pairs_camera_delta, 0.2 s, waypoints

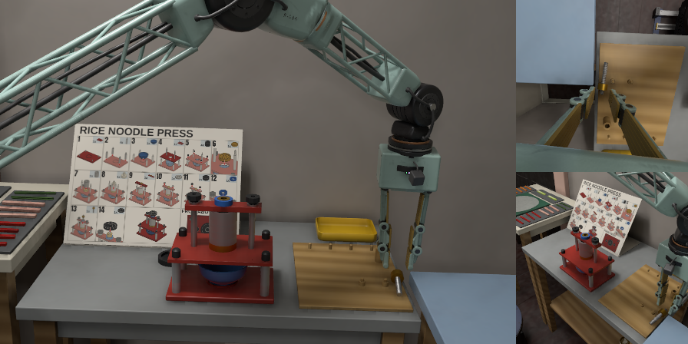R 304 183 1411, -3 96 29, -99 -6 9, 38. Camera 1406, 3 -95 -30

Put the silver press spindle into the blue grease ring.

position x=-1 y=+20 z=+6 rotation rx=+0.1 ry=+0.0 rz=-0.1
